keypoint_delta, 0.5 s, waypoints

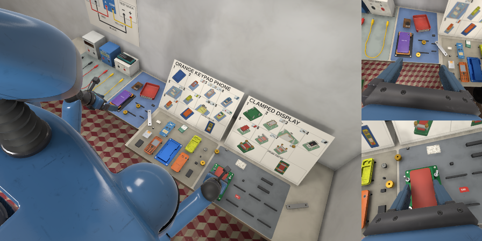R 263 1026 438, 38 73 57, 84 -1 -55, 58. L -291 890 752, 41 77 50, 78 0 -63, 94. Base. Camera 1879, 6 80 60, 100 -8 0

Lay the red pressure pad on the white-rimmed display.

R503507500509500494490501506 L500500500 B501500500
